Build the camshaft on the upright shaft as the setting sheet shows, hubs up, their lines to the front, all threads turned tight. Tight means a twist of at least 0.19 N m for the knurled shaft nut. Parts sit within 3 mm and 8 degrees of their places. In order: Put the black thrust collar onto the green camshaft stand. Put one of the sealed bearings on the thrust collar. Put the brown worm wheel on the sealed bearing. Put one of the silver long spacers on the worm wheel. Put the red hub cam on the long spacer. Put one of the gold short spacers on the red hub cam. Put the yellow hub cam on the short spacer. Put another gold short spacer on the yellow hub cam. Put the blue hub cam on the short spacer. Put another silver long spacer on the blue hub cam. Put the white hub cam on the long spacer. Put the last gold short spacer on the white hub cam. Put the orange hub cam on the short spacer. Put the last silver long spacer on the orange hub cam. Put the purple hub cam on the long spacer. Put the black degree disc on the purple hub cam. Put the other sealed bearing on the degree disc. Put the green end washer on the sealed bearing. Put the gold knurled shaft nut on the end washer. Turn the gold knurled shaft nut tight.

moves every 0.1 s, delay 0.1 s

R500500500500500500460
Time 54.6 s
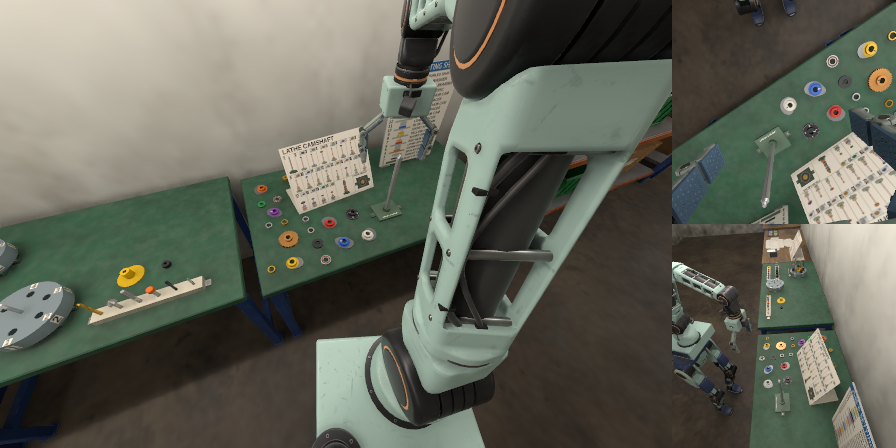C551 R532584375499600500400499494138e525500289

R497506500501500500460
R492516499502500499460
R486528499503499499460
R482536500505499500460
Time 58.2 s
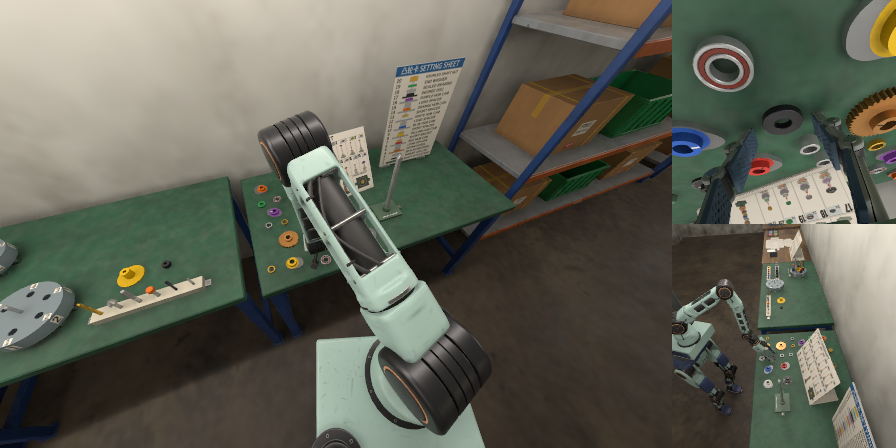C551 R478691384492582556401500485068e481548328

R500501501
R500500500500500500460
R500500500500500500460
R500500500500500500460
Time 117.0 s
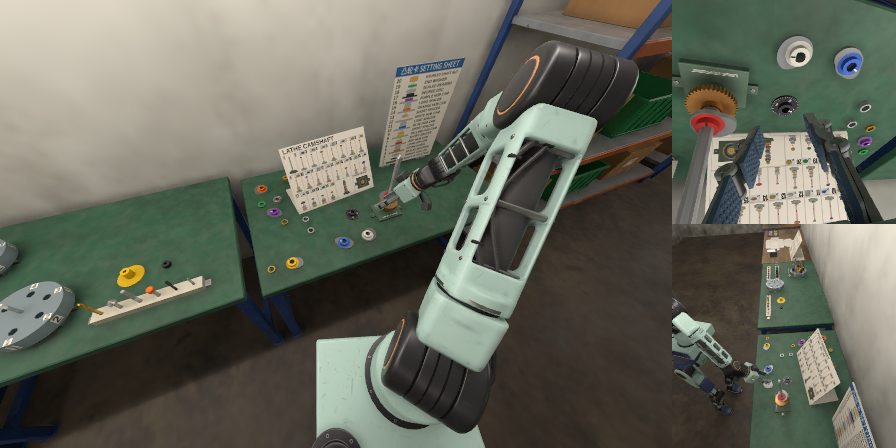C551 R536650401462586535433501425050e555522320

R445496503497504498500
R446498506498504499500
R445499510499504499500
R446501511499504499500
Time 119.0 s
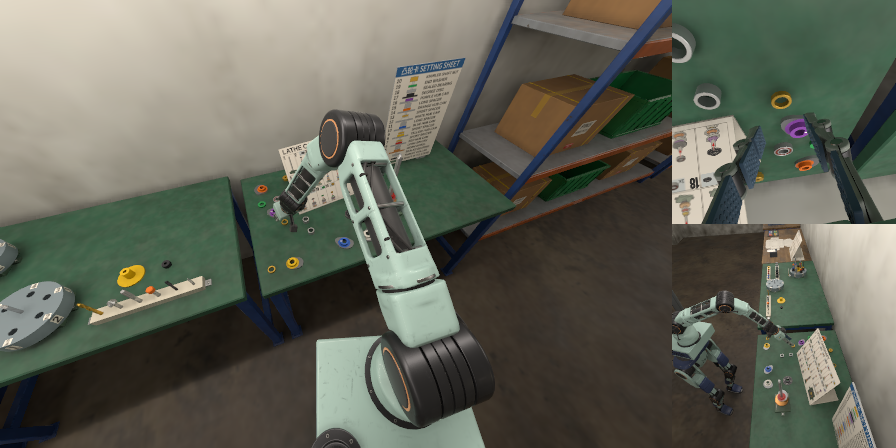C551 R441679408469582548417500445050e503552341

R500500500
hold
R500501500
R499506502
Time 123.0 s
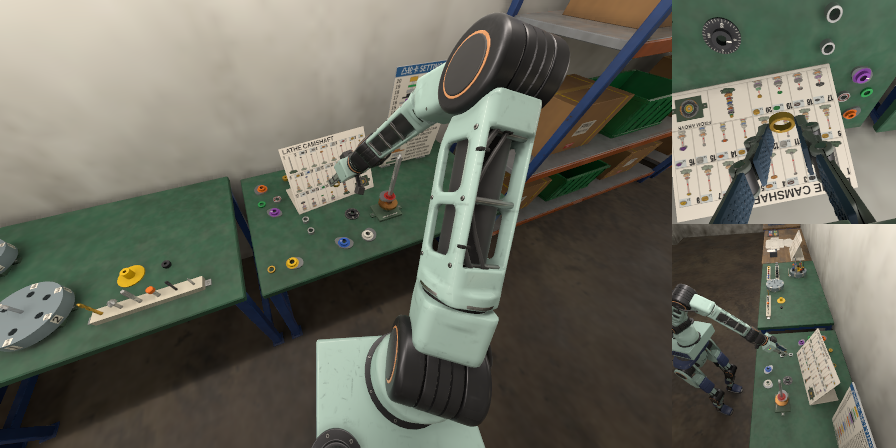C551 R503631418467580550416500446029e541518320

R535458507499508499500e488479477
R536459508499512499500e483482478
R536461509499515499500
R539462511499517499500
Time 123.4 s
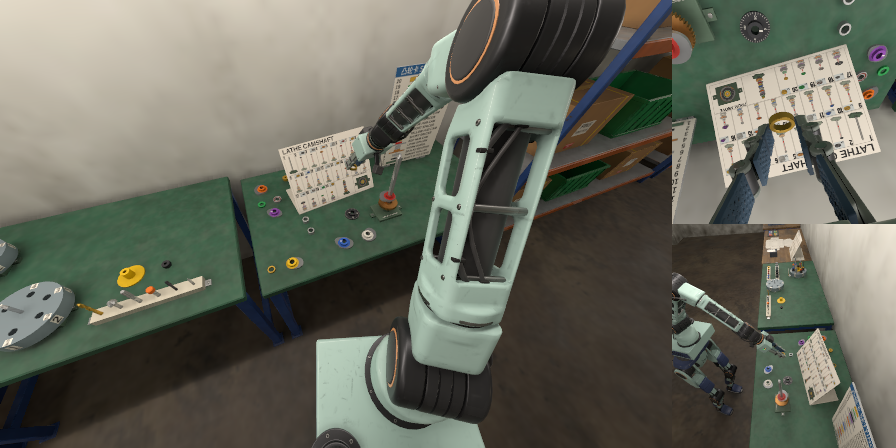C551 R518613421477581554407499462029e535510310

R543467511499518499500
R545473512499518499500
R549480514500518499500
R550489514500517499500
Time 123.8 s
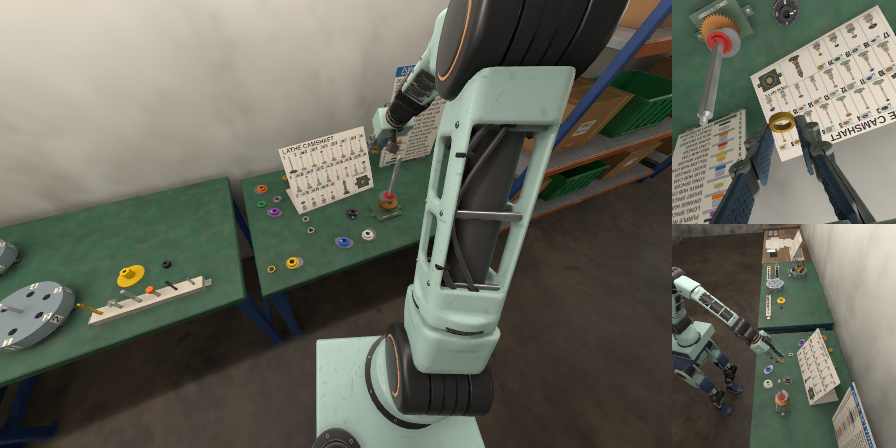C551 R539602427493582557401500488029e530508308

R546499512500514500500
R539506509500510500500
R529508506500507499500
R518507503500504499500
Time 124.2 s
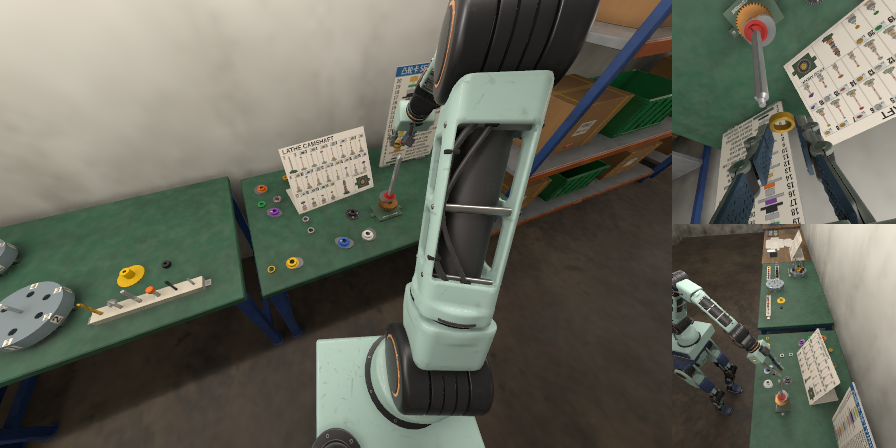C551 R554605430501582557400500502029e532512312

R509503501
hold
hold
hold
R500507501
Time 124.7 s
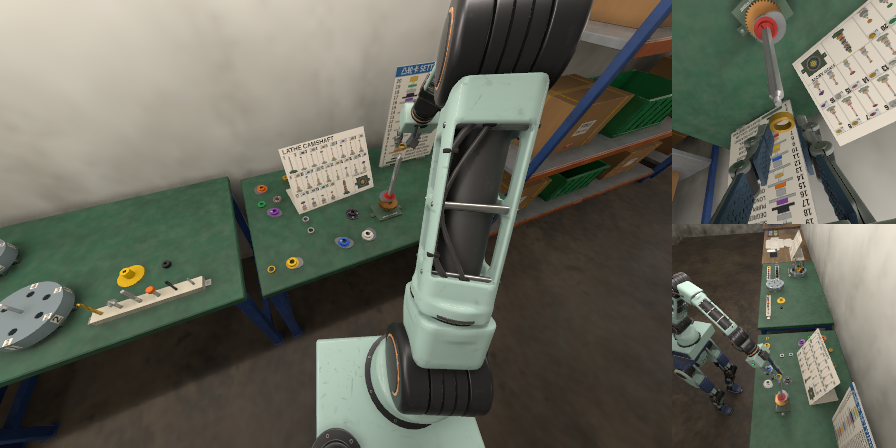C551 R555605430501582557400500502029e533512313

R500514501
R500518501
R500516500
R500514499
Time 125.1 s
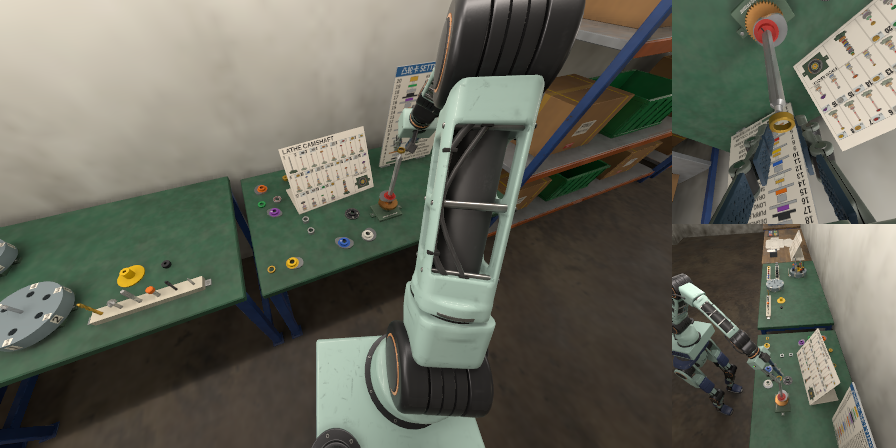C551 R555611431502582557400500502029e534514316

R500512500
R500510500
R500510500
R499515500500500500500
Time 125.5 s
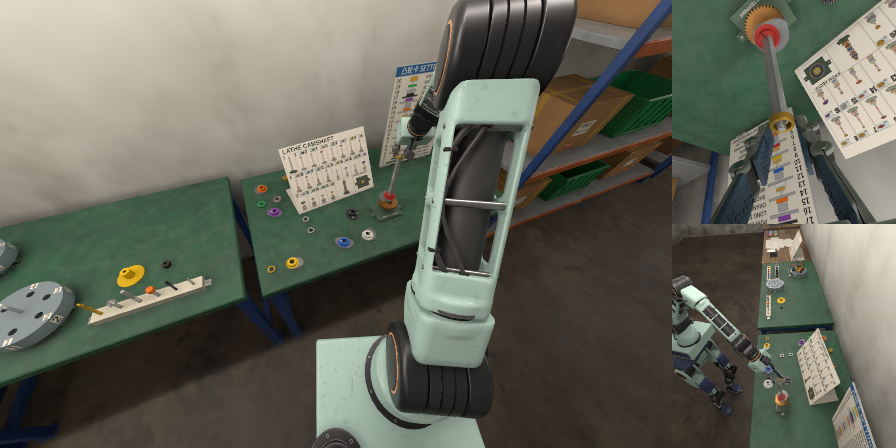C551 R555616431502582557400500502029e535515317

R499522500
R499531500
R499537500
R499541500
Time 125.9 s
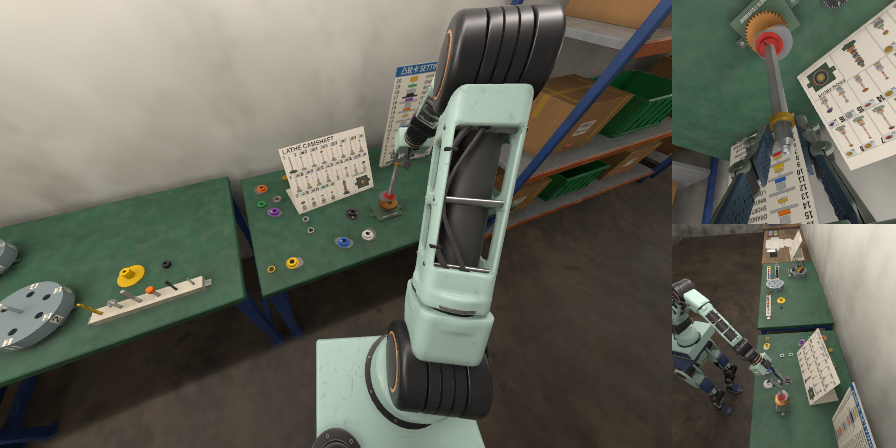C551 R555627431502582557400500503029e538520322

R499541500
R499540500
R499540500
R499541500
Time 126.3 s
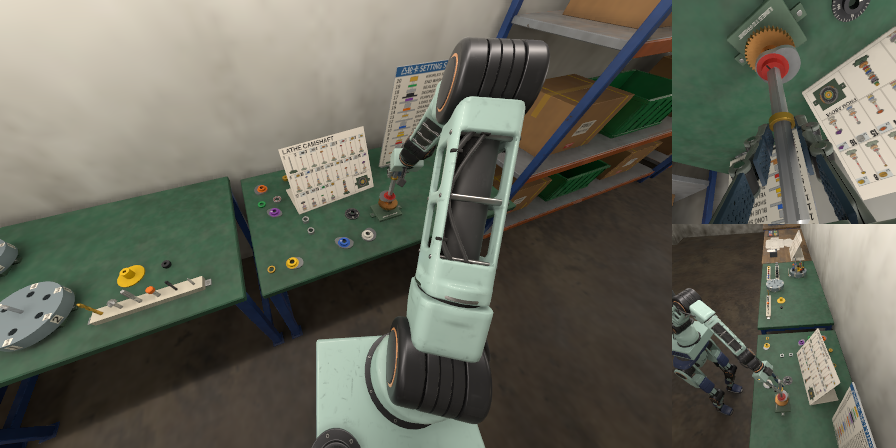C551 R555645431502582557400501503029e544528329

R499539500
R499531500
R499521500
R499513500
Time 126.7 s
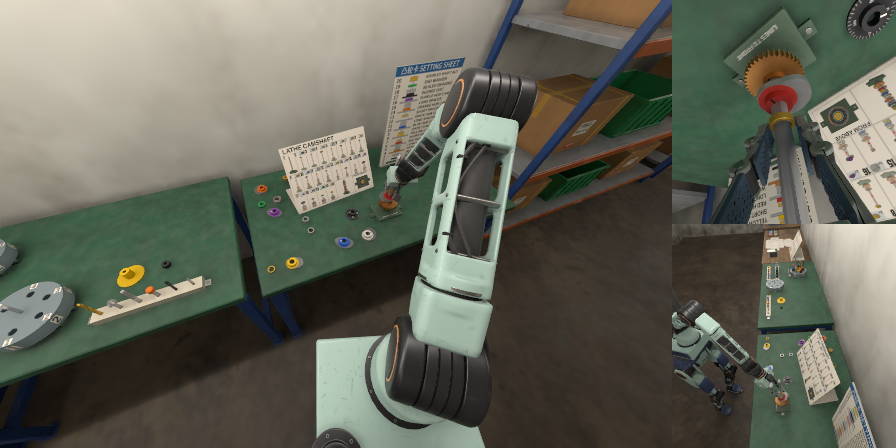C551 R555660431502582557400501503029e550536334

R499508500
R499504500
R499502500500500500521
hold
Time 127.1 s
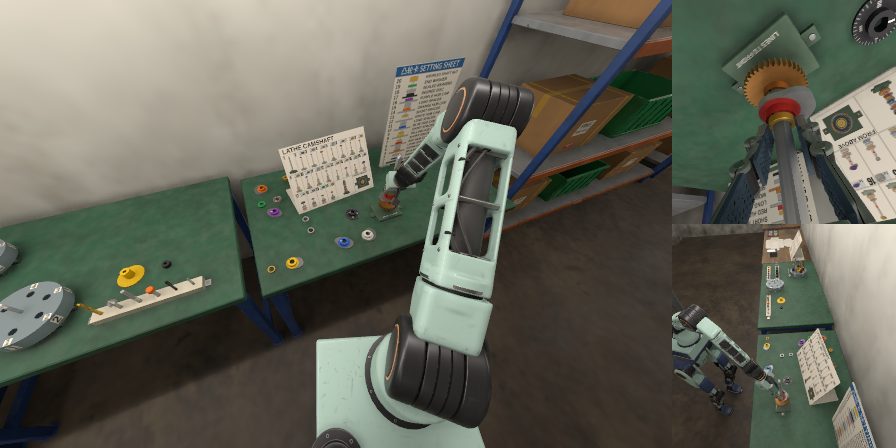C551 R555663431502582557400501503029e551538335

R499501500
hold
hold
hold
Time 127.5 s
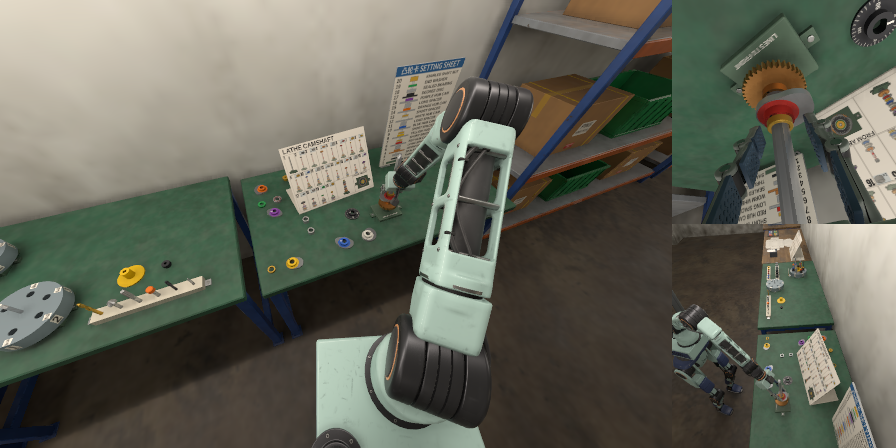C551 R555663431502582557400501503050e551538335

hold
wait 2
R500490494500500501506
R498480486
R494474477501501500500
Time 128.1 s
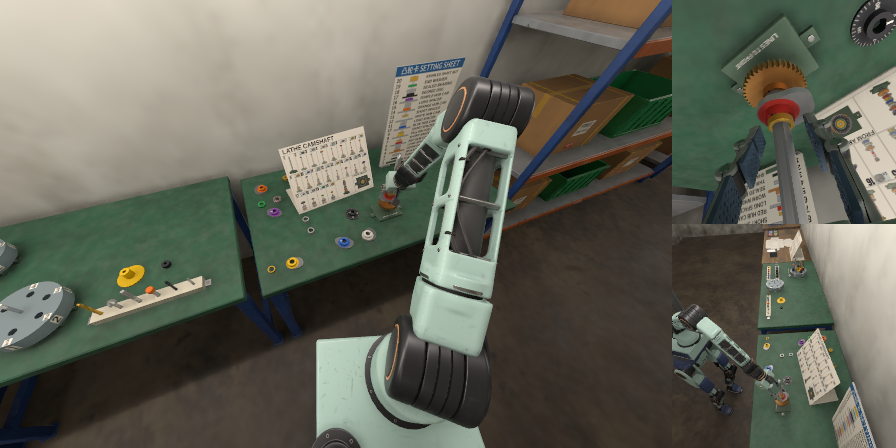C551 R555660429502582557400500503055e552534331

R488475471500503500500
R476487468500507500500
R464500466501511500500e472483492
R458511465501514500500
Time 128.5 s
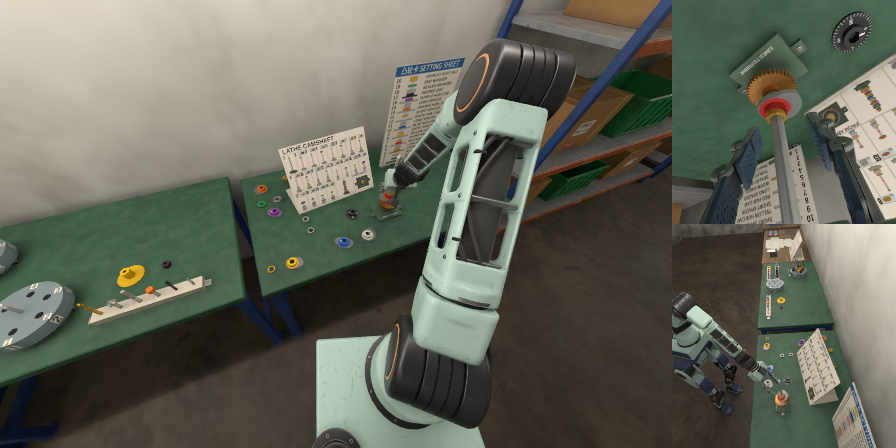C551 R547652416506581558401500510056e544523325

R460516466502516500500
R459519468502517499500
R458520469502518499500
R458519470502519499500
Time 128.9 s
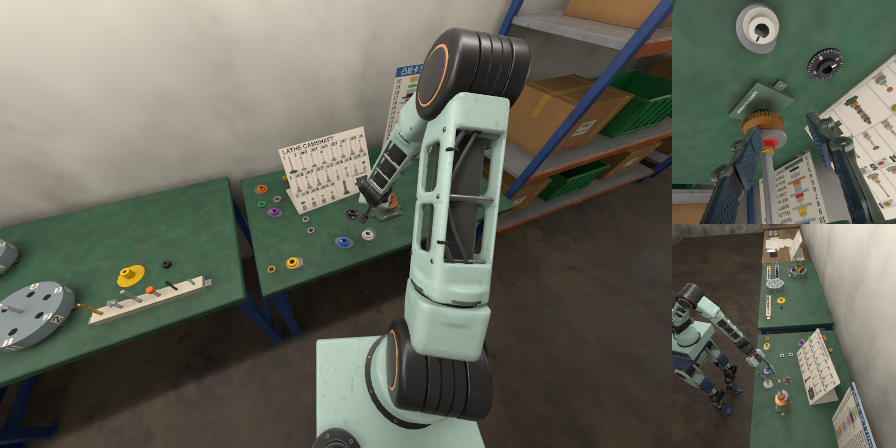C551 R528660400523579557407499537056e528525328

R459518472501519499500
R459517474501519499500e461520510
R458515476500519499500e465521509
R457513476500519500500e466521507
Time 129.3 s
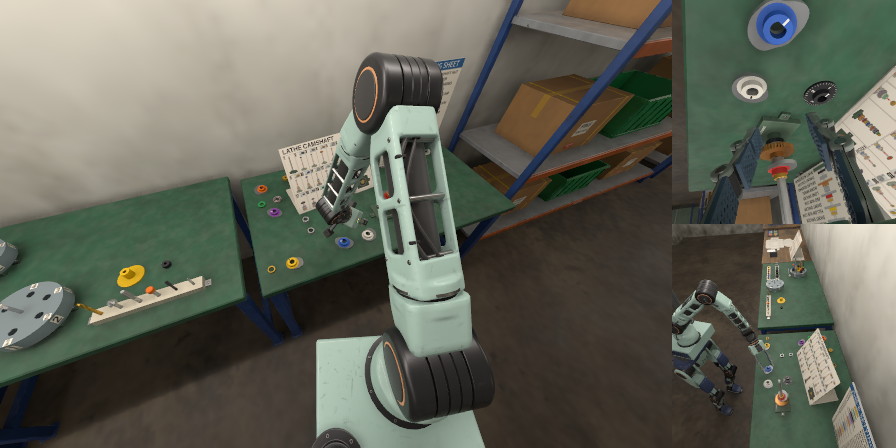C551 R510667388539577550422500562056e511533332

R456510478500519500500
R456509479499519501500
R454508479498519501500
R453507479499519502500
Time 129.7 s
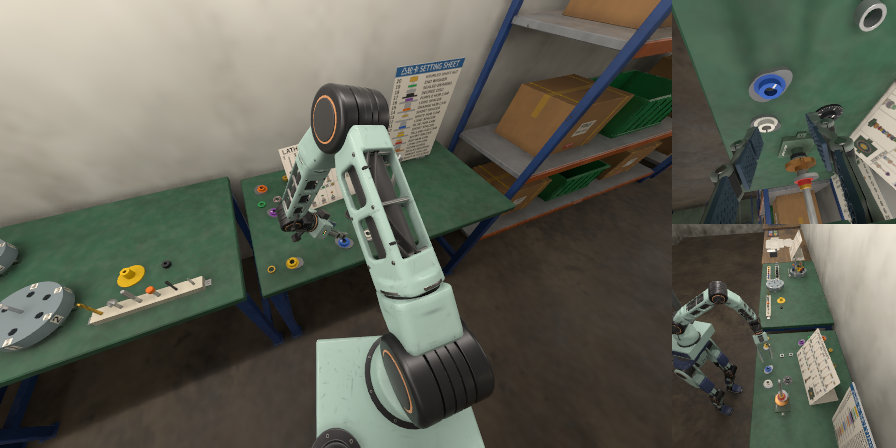C551 R493671380550578538440500580056e497542334

R451507480499519502500
R450506480499519503500
R450505481499518503500
R449505482499516503500
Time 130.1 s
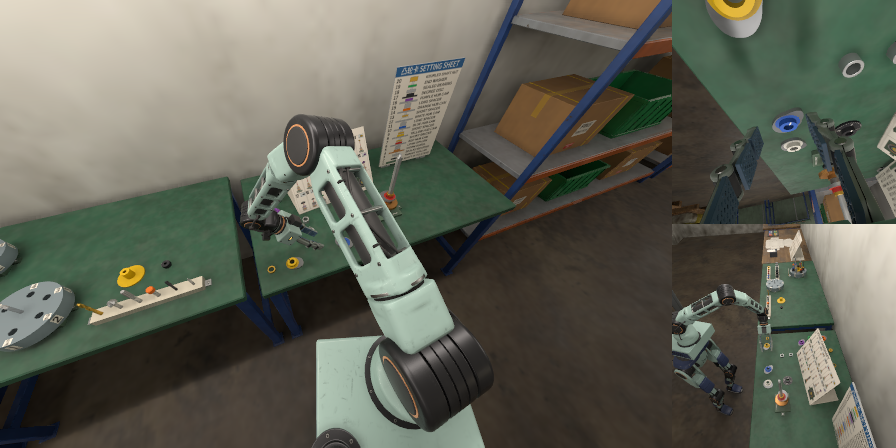C551 R471673370556580521465500594056e486554334

R449505483499515502500
R454506484500513502500
R463506487500510501500
R474506491500506501500
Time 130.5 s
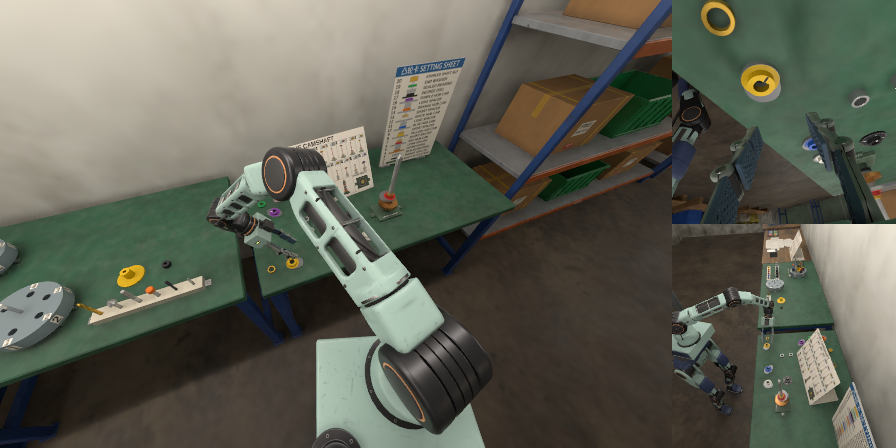C551 R451675363557582508486500599056e475567331

R484506495501503501500
R493504498501502501500
hold
R500500501500500500500
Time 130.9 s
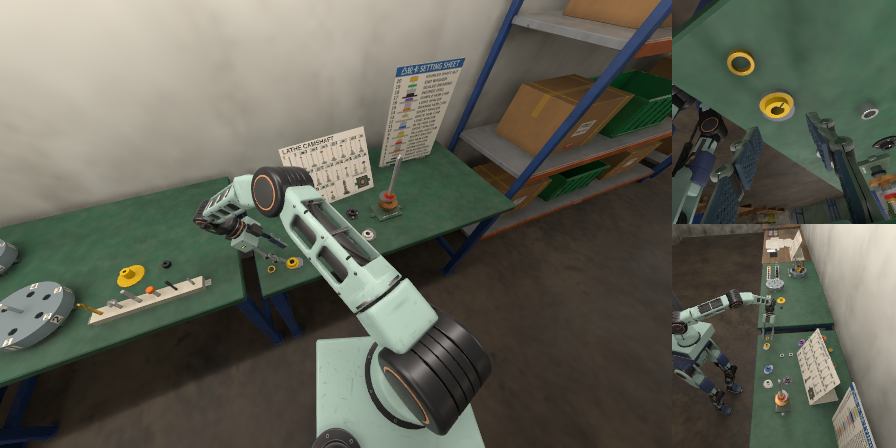C551 R444677361557582505491500600056e472571330

hold
R500500500
R501501500
R504505499
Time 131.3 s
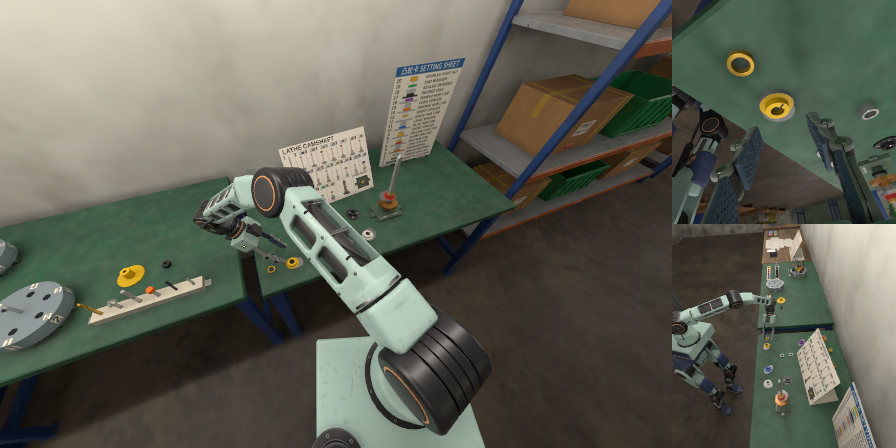C551 R445678361557582505491500600056e472571330

R508511498
R512519497
R515524497
R513521498
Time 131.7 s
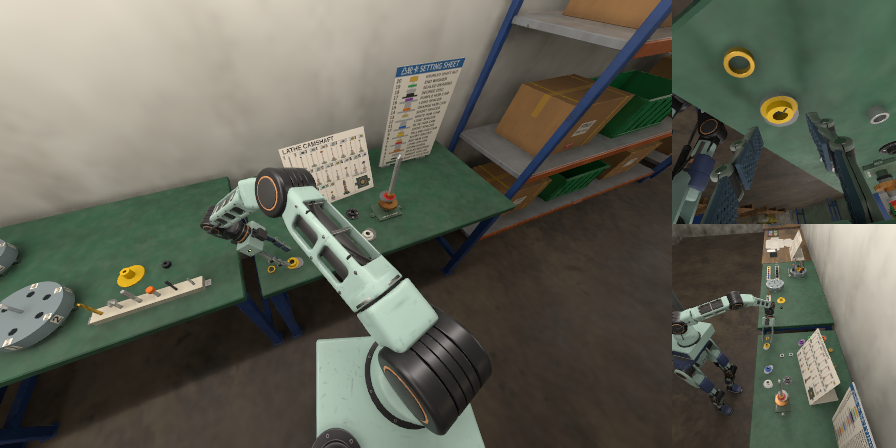C551 R449685360557582505491500600056e473573332

R509515499
R505509500
R503506500
hold
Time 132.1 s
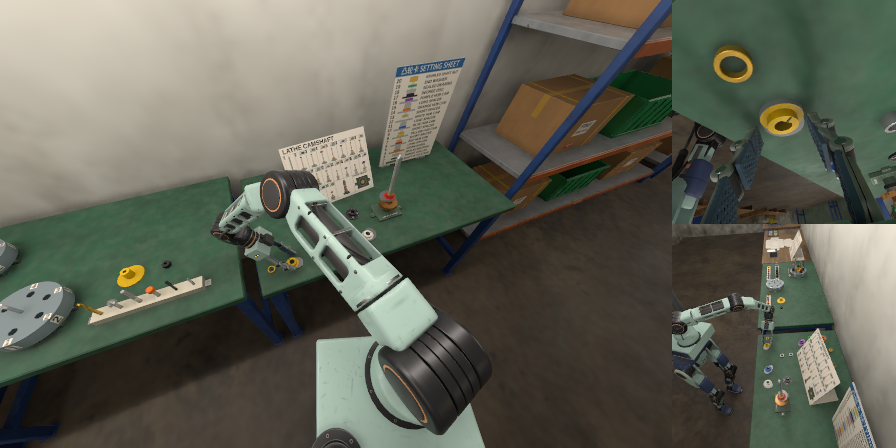C551 R452690360557582505491500600056e474575332

hold
R500500500500500500460
R500500500500500500460
R500500500500500500460
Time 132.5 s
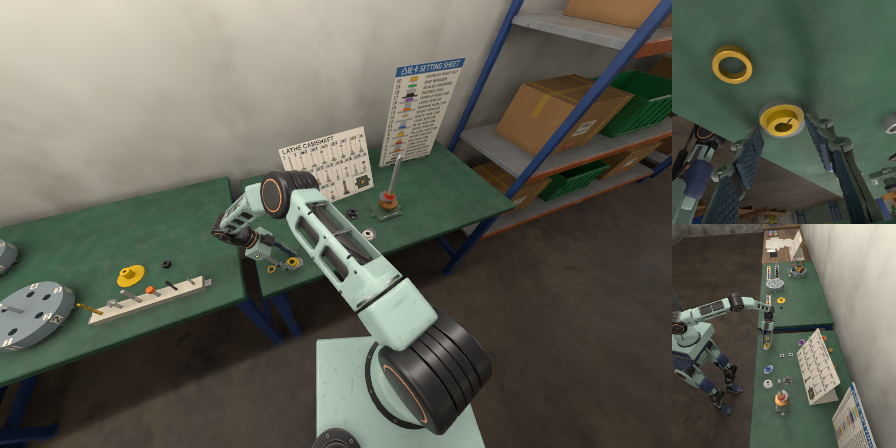C551 R452690360557582505491500600045e474575333

R500500500500500500460
R500501499500500500490
R500501499500500500490
R500501499500500500490
